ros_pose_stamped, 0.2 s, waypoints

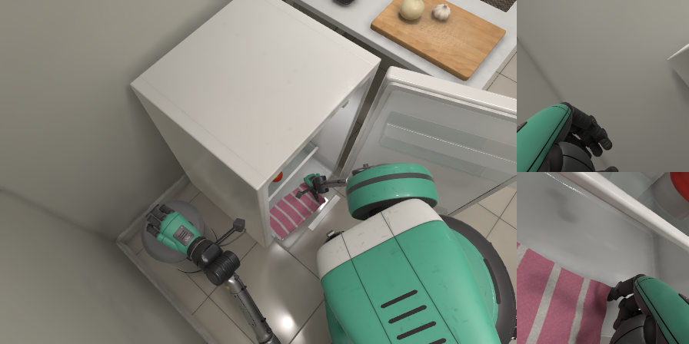R 214 -498 117, -19 20 -96, 34 -91 -25, 65, tips 15 -7 124, 15 102 125, 6 43 74, -10 40 66, -22 39 60. L 691 -209 804, 55 -46 -70, -54 44 -72, 20, tips 15 -29 125, 21 -64 125, 4 -64 125, -12 -65 122, -28 -68 109. Camera 425 42 1637, 2 -40 -92, -100 5 -5
right_pose: {position: {x: 0.2135, y: -0.4978, z: 0.1168}, orientation: {x: -0.974, y: -0.182, z: 0.074, w: 0.114}}
right_gripper: {position: 0.0648}
right_thumb: {thumb_x: 0.0150, thumb_y: -0.0072, thumb_z: 0.1245}
right_index: {index_x: 0.0153, index_y: 0.1017, index_z: 0.1247}
right_middle: {middle_x: 0.0063, middle_y: 0.0434, middle_z: 0.0744}
right_ring: {ring_x: -0.0100, ring_y: 0.0399, ring_z: 0.0664}
right_little: {little_x: -0.0215, little_y: 0.0390, little_z: 0.0600}
left_pose: {position: {x: 0.6914, y: -0.2093, z: 0.8035}, orientation: {x: -0.393, y: 0.833, z: -0.353, w: 0.164}}
left_gripper: {position: 0.0197}
left_thumb: {thumb_x: 0.0152, thumb_y: -0.0295, thumb_z: 0.1245}
left_index: {index_x: 0.0211, index_y: -0.0640, index_z: 0.1253}
left_middle: {middle_x: 0.0041, middle_y: -0.0643, middle_z: 0.1253}
left_ring: {ring_x: -0.0125, ring_y: -0.0649, ring_z: 0.1216}
left_little: {little_x: -0.0281, little_y: -0.0675, little_z: 0.1088}

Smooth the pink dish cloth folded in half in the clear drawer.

right_pose: {position: {x: 0.2102, y: -0.5006, z: 0.1331}, orientation: {x: -0.974, y: -0.182, z: 0.074, w: 0.116}}
right_gripper: {position: 0.0653}
right_thumb: {thumb_x: 0.0150, thumb_y: -0.0074, thumb_z: 0.1246}
right_index: {index_x: 0.0153, index_y: 0.1019, index_z: 0.1247}
right_middle: {middle_x: 0.0064, middle_y: 0.0434, middle_z: 0.0745}
right_ring: {ring_x: -0.0101, ring_y: 0.0399, ring_z: 0.0664}
right_little: {little_x: -0.0211, little_y: 0.0390, little_z: 0.0605}
left_pose: {position: {x: 0.6913, y: -0.2089, z: 0.8039}, orientation: {x: -0.393, y: 0.833, z: -0.354, w: 0.164}}
left_gripper: {position: 0.0203}
left_thumb: {thumb_x: 0.0150, thumb_y: -0.0288, thumb_z: 0.1244}
left_index: {index_x: 0.0211, index_y: -0.0642, index_z: 0.1254}
left_middle: {middle_x: 0.0041, middle_y: -0.0640, middle_z: 0.1258}
left_ring: {ring_x: -0.0125, ring_y: -0.0650, ring_z: 0.1216}
left_little: {little_x: -0.0280, little_y: -0.0677, little_z: 0.1088}
